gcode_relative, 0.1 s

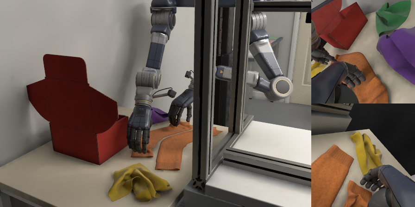R 618 8 32, 1 0 -100, 94 34 2, 56, tips 15 11 124, 21 82 126, 4 83 125, -12 83 122, -27 84 109. L 363 22 34, 2 -1 -100, -84 54 -2, 56, tips 14 -11 124, 21 -82 125, 4 -82 126, -12 -83 122, -28 -84 109. Base. Camera 1452 559 549, -81 -49 -34, -51 86 -3

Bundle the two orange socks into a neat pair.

T1 G91 G1 X-4.8 Y-0.6 Z-2.4 A0.3 B-0.2 C0.0 S56.0
T2 G91 G1 X0.5 Y-1.8 Z-2.7 A-0.3 B-0.2 C0.2 S55.6
